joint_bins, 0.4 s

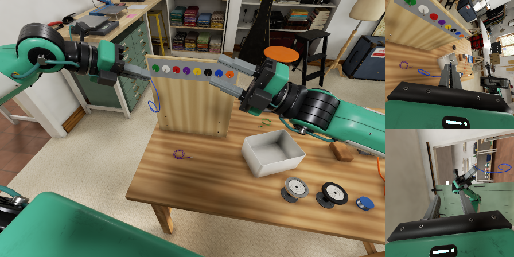R joints 82 37 -82 119 -138 -12 132, 472 89 495, -1 97 25, 4 25 -97, 44. L joints 15 81 7 134 -85 53 59, 491 293 436, 64 -58 -51, -9 -71 70, 3. Torso joints 643. Camera 129 28 684, 65 23 -73, 33 -94 0

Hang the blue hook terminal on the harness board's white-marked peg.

129 131 127 129 128 126 129 102 182 113 63 137 48 159 150 1 128
